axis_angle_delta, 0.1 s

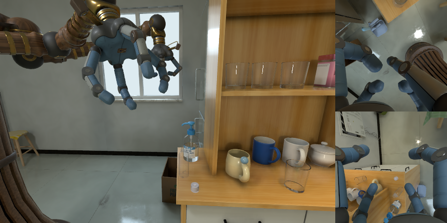R 768 -218 338, 41 -40 -82, -46 68 -57, 115, tips 0 -72 179, 62 0 179, 0 62 179, -62 0 179. L 778 253 335, 10 -14 -99, 18 -97 15, 15, tips 0 0 179, 34 0 132, 0 -34 132, -34 0 132. Camera 860 -563 372, -8 97 -23, 100 7 -2

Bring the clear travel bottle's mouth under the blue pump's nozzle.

right position: -0.1 1.5 -2.0; rotation: -0.66 -0.38 0.65 9.2; gripper: 9.4; thumb: 0.0 1.1 0.0; index: -1.3 0.0 0.0; middle: 0.0 -1.3 0.0; ring: 1.3 0.0 0.0
left position: 0.7 -1.3 -0.9; rotation: -0.62 -0.27 0.74 3.4; gripper: 1.5; thumb: 0.0 0.0 0.0; index: 0.0 0.0 0.0; middle: 0.0 0.0 0.1; ring: 0.0 0.0 0.0
